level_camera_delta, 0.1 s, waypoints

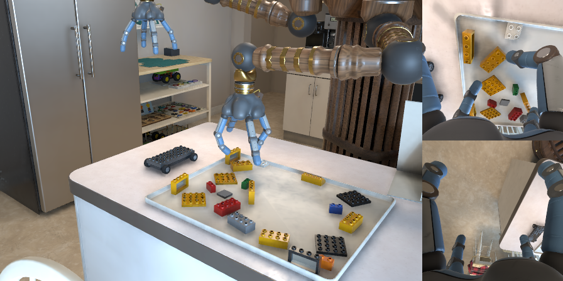R -256 206 1682, 0 100 0, 37 0 -93, 195, tips 0 -110 179, 109 0 179, 0 109 179, -109 0 179. L 100 450 1150, 0 100 0, 97 0 22, 73, tips 0 47 178, 146 0 158, 0 -46 178, -144 0 159. Base. Camera 1439, 0 35 94, 100 -1 0

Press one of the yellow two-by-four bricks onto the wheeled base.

R500500501500500500500 L500505500500501500500t500499500i500500500m500500500r498500498 B499500500
